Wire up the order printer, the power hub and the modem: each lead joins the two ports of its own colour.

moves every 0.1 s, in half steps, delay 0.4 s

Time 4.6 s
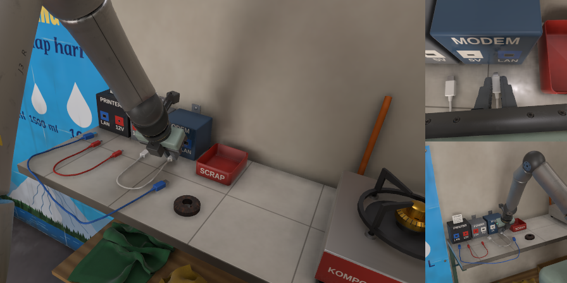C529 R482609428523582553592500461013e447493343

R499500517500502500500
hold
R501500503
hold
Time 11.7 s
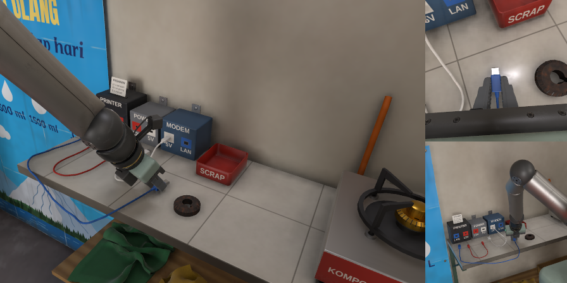C529 R477614399540582541572500431015e411496335

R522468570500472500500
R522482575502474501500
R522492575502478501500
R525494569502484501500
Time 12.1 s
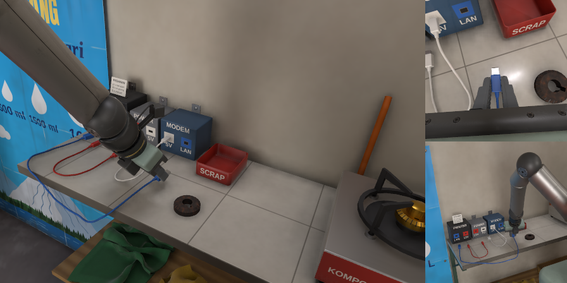C529 R478607404537582543576499436016e419490332

R523494555502490501500e579508515
R513496535e547508509
R506498516e520504505
Re505502503
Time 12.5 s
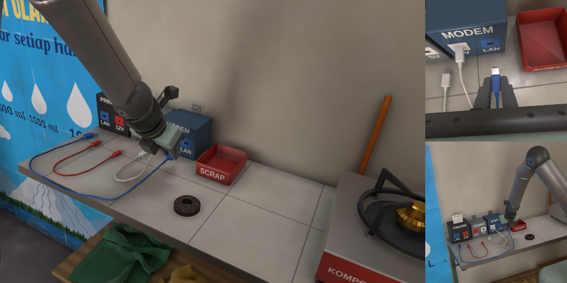C529 R483603420529582550587500450015e441487335

Re499502502
Re500500500
Re500500500
Re500500500
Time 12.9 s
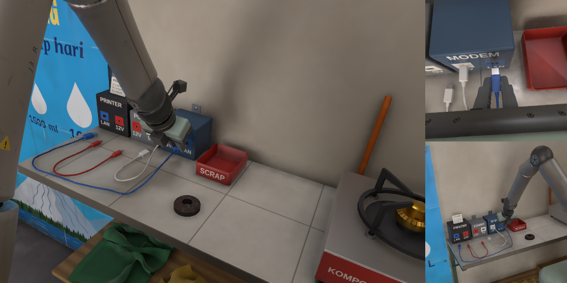C529 R486603426527582551588500453015e454488337

R500500500e500500500
Re500500500
R502500501
R505502504497500501500
R506502507
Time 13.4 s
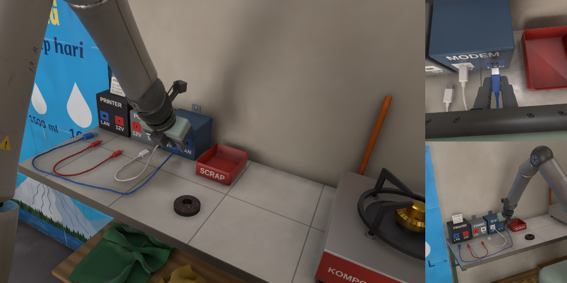C529 R486603426527582551588500453015e454489337

R507500508
R504500511
R504500511
R505500509
R506500511
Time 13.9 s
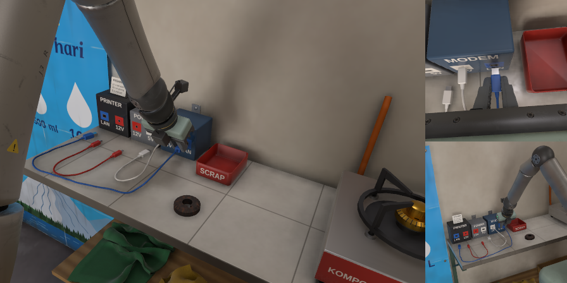C529 R487603427527582550588500453015e457489337

R508500515
R510500516
R510500516
R511500519
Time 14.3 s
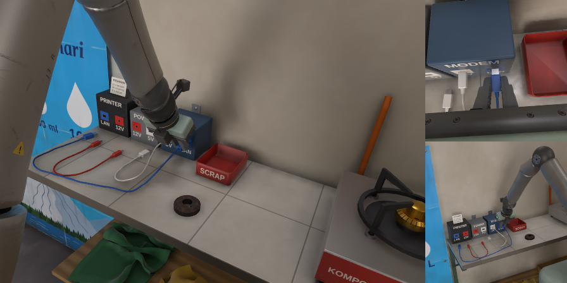C529 R487603429527582550588500453015e459490338

R513500524
R514500526
R516500527
R516500527
